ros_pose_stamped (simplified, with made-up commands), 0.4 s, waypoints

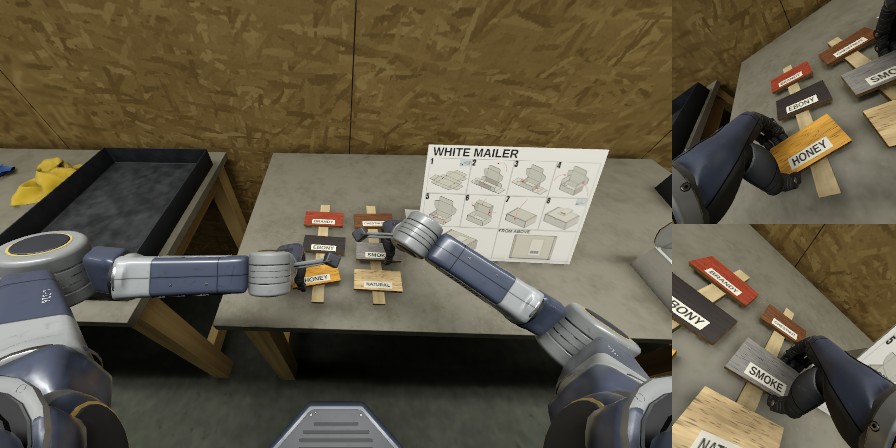R 516 -138 29, 0 0 -100, 100 -5 0, 52, tips 16 14 124, 21 81 126, 4 81 125, -13 81 122, -27 77 109. L 442 86 31, 1 -11 -99, -99 -15 1, 52, tips 16 -12 124, 20 -79 125, 3 -78 126, -13 -78 121, -28 -75 109. Base. Head 0 48. Camera 113 0 589, 67 0 -74, 0 -100 0
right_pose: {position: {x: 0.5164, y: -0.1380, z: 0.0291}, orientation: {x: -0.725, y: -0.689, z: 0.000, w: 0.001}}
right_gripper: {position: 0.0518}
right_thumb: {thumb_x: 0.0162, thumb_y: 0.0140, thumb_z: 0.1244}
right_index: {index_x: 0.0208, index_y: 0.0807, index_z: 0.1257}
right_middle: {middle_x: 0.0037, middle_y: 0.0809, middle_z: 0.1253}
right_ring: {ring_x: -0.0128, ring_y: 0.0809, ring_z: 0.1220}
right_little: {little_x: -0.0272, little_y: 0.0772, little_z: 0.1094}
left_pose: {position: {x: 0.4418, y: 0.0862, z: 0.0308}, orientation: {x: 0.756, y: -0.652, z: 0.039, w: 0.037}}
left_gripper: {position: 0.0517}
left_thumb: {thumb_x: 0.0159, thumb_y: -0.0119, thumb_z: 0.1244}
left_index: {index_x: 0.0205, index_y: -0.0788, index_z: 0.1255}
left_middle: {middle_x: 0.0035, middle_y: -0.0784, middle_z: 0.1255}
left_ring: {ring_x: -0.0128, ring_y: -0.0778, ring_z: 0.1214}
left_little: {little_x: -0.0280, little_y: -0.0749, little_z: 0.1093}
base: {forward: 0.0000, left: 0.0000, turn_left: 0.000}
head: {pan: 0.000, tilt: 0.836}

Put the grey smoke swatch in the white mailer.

right_pose: {position: {x: 0.5002, y: -0.1394, z: 0.1062}, orientation: {x: -0.722, y: -0.692, z: -0.003, w: 0.004}}
right_gripper: {position: 0.0374}
right_thumb: {thumb_x: 0.0159, thumb_y: 0.0345, thumb_z: 0.1213}
right_index: {index_x: 0.0207, index_y: 0.0687, index_z: 0.1246}
right_middle: {middle_x: 0.0039, middle_y: 0.0743, middle_z: 0.1242}
right_ring: {ring_x: -0.0124, ring_y: 0.0777, ring_z: 0.1216}
right_little: {little_x: -0.0270, little_y: 0.0771, little_z: 0.1094}
left_pose: {position: {x: 0.4322, y: 0.0996, z: 0.1125}, orientation: {x: 0.744, y: -0.666, z: 0.038, w: 0.037}}
left_gripper: {position: 0.0367}
left_thumb: {thumb_x: 0.0158, thumb_y: -0.0332, thumb_z: 0.1213}
left_index: {index_x: 0.0202, index_y: -0.0666, index_z: 0.1240}
left_middle: {middle_x: 0.0038, middle_y: -0.0713, middle_z: 0.1242}
left_ring: {ring_x: -0.0125, ring_y: -0.0742, ring_z: 0.1210}
left_little: {little_x: -0.0279, little_y: -0.0748, little_z: 0.1093}
